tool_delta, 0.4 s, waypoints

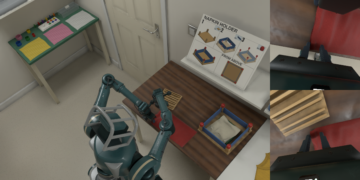R -15 1585 1039, 10 100 1, 70 -6 -72, 33. L -102 1585 953, 19 98 10, 70 -6 -72, 33. Base. Camera 2369, -11 78 61, 99 14 0

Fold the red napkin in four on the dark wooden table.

R500494498498500500511 L501494499498494500511
